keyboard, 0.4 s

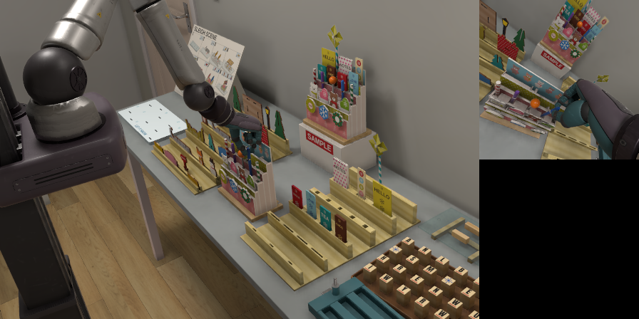R -69 728 1267, 1 100 1, 89 -1 45, 0, tips 16 37 124, 16 57 126, 7 44 66, -10 42 59, -21 41 54. Base. Camera 917, -7 51 86, 99 13 0

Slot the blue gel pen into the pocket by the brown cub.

> f10 s1
